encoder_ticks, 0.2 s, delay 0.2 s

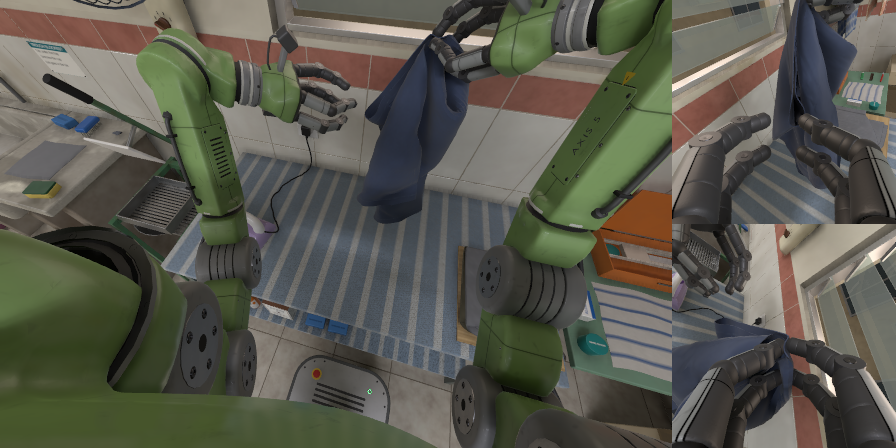R joints -1 18 86 59 92 -130 66, 563 -20 1467, 58 69 -44, 65 -7 75, 0, tips 17 -4 146, 18 10 145, -18 9 148, -18 -7 147. L joints 22 -2 76 80 115 -129 98, 529 132 1372, 55 -75 -36, -84 -51 -20, 26, tips 18 21 147, 18 -21 147, -18 -21 147, -18 21 147. Torso joints 798. Base. Camera 102 20 1633, 53 15 -83, 27 -96 0
2040,2253,3021,2717,3094,564,2804,0,17,-4,146,18,10,145,-18,9,148,-18,-7,147,2296,2029,2909,2962,3352,578,3165,26,18,21,147,18,-21,147,-18,-21,147,-18,21,147,798,0,0,2048

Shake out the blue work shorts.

2041,2252,3021,2717,3094,565,2804,0,18,25,126,18,-29,118,-18,-36,113,-18,35,115,2276,2028,2885,2969,3314,604,3136,27,18,21,147,18,-22,147,-18,-22,147,-18,22,147,798,0,0,2048
